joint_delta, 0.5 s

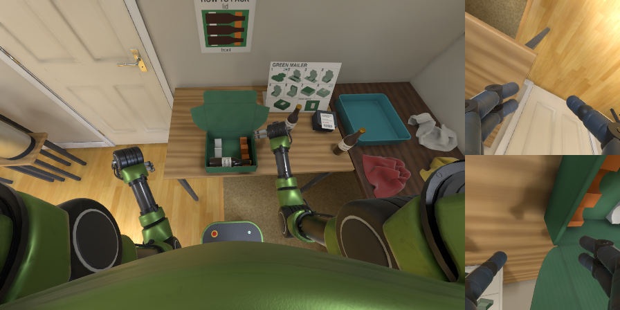R joints -2 4 97 -24 -68 -88, 614 -181 131, 46 31 -83, -31 94 18, 88, tips 0 -53 146, 12 53 147, -12 52 147. L joints 23 -10 122 -33 -96 -92, 399 418 156, 29 -3 -96, -39 91 -15, 58, tips 0 38 146, 12 -37 147, -12 -37 147. Torso joints 725. Base. Camera 95 27 912, 45 -3 -89, -4 -100 2

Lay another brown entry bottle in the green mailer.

R482510375192490950501t500500500i500500500m500500500 L500500500500500500499t500501500i500500500m500500500 B500500500
